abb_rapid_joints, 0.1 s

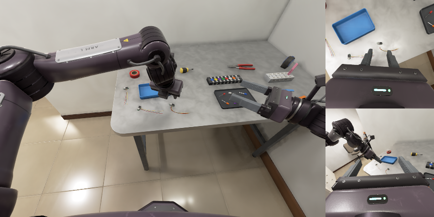R joints -21 45 38 129 -52 24 -107, 451 -230 1052, 60 80 -7, 77 -60 -22, 110. L joints 95 18 -89 93 -76 -17 -38, 560 -20 924, 43 -15 -89, -34 -94 0, 42. Torso joints 642. Camera 131 0 1348, 64 1 -77, 2 -100 0
T_ROB_R: MoveAbsJ [-20.6,45.4,38.5,129.2,-52.3,24.1,-107.3], vmax, fine, tool0;
T_ROB_R: g_MoveTo 110.0;
T_ROB_L: MoveAbsJ [95.0,18.3,-88.8,92.6,-76.3,-17.4,-37.5], vmax, fine, tool0;
T_ROB_L: g_MoveTo 42.2;
Set_torso [642.1];

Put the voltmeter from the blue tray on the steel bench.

T_ROB_R: MoveAbsJ [-20.6,45.3,38.5,129.2,-52.3,24.2,-107.4], vmax, fine, tool0;
T_ROB_L: MoveAbsJ [96.0,18.4,-89.7,93.0,-75.9,-16.4,-37.0], vmax, fine, tool0;
